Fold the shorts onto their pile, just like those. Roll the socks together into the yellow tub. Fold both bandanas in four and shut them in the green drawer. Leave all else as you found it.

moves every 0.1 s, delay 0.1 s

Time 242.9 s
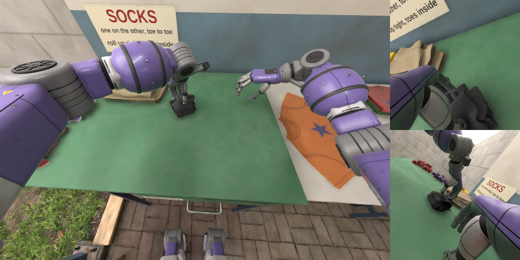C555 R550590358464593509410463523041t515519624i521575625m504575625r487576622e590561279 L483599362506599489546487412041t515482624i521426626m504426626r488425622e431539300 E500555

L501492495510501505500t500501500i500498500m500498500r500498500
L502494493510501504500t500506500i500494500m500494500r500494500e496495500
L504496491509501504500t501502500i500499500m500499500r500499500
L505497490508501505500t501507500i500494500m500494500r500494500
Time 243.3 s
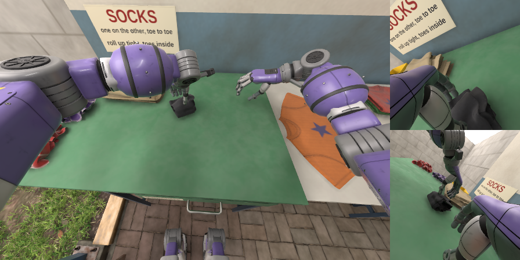C555 R550590358464593509410463523041t515519624i521575625m504575625r487576622e590561279 L483595360499600504545504411051t514486625i521420626m504420626r487420622e429537300 E500555

L505499489507501504500t500510500i500490500m500490500r500490500
L503500493504501502500t500514500i500486500m500486500r500486500
hold
hold
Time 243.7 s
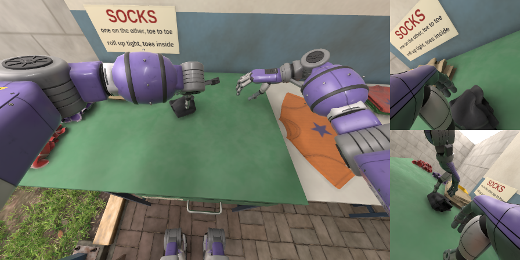C555 R550590358464593509410463523041t515519624i521575625m504575625r487576622e590561279 L485595357494599513543514411076t515498625i521407626m504408626r487407622e429537300 E500555

hold
hold
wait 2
L502502496502500501500
L504504492503500501500
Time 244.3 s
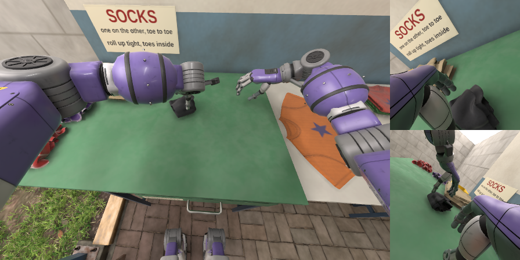C555 R550590358464593509410463523041t515519624i521575625m504575625r487576622e590561279 L485595357494599513543514411082t515502625i521405626m504405626r487405622e429537300 E500555

L504506491503500502500
L502506493503500502500t500499500i500501500
L501508496t500496500i500502500m500501500
L500510499t500499500i500501500r500501500
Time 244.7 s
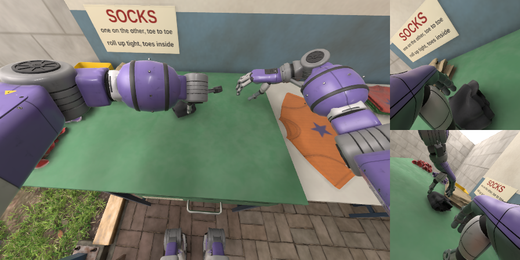C555 R550590358464593509410463523041t515519624i521575625m504575625r487576622e590561279 L486597353492598517543519412081t515501625i521406626m504405626r487405622e430539300 E500555

L500512499t500496500i500502500m500502500
L500514499t500501500i499500500m500500499r500502500
L500514500m500501500r500501500
L500513500t500501500i500500499e502504499
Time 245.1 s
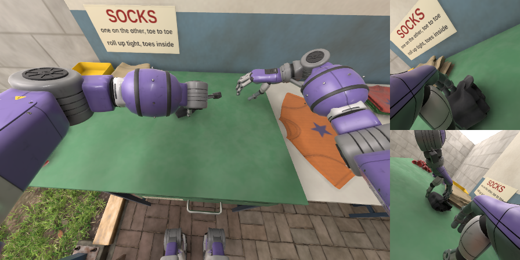C555 R550590358464593509410463523041t515519624i521575625m504575625r487576622e590561279 L486603353491598517543519412077t515499625i521407626m504407625r487406622e431542299 E500555

L500510500i500501500e502501500
L500507500t500499500i500502500m500503500r500503500
L499505501501500500500t500499500i500503501m500501500r500506500
L499502503502500501500t500492501i500506501m500502500r500506500
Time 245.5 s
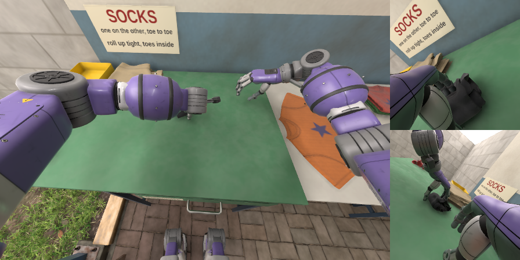C555 R550590358464593509410463523041t515519624i521575625m504575625r487576622e590561279 L486607353492598518543520412076t515499625i521408625m504408625r488408622e432544299 E500555

L498501503t500497500i500505500m500505500r500503500
L498501503501500501500t500495500i500503500r500504500
L498501503502500501500t500499499i500503500m500505500r500504500
L499502503502500501500t500496500i500504500m500505500r500505500
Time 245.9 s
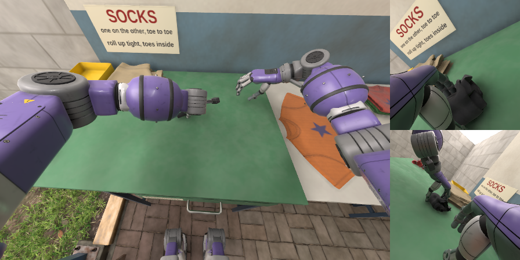C555 R550590358464593509410463523041t515519624i521575625m504575625r487576622e590561279 L485607355490597520542523412066t515493625i521412626m504412625r488414622e432544299 E500555

L499501503502500501500t500497500m500505500r500505500
L499501503502500501500t500494500i500506500m500505500r500505500
L498501503502500501500t500491500m500505500r500505500
L498500503502500501500t500490500i500506500m500505500r500505500
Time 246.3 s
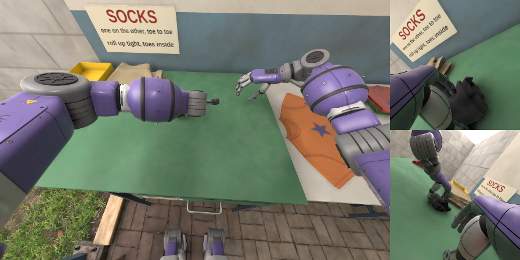C555 R550590358464593509410463523041t515519624i521575625m504575625r487576622e590561279 L485607356488597523542526413056t515489625i521418626m504418625r488420622e432545299 E500555

L498500503502500501500t500497500i500505500m500505500r500505500
L499500503502500501500t500497500i500505500m500505500r500505500
L499500503502500501500t500496500i500506500m500505500r500505500
L498500503503500501500t500493500i500506500m500505500r500505500
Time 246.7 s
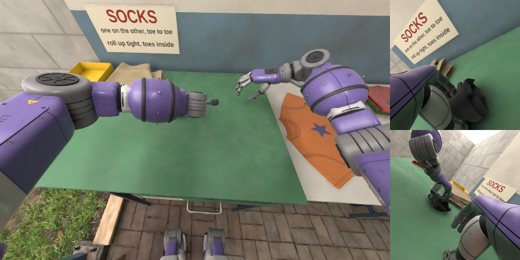C555 R550590358464593509410463523041t515519624i521575625m504575625r487576622e590561279 L484607357487596526541529414044t515483625i521424626m504424625r488427622e433545299 E500555

L498500503503500501500i500506500m500505500r500505500
L498500503502500501500t500494500i500506500m500505500r500505500
L499500503502500501500t500494500i500507500m500506500r500505500
L499500503502500501500t500493499i500507499m500506499r500505500
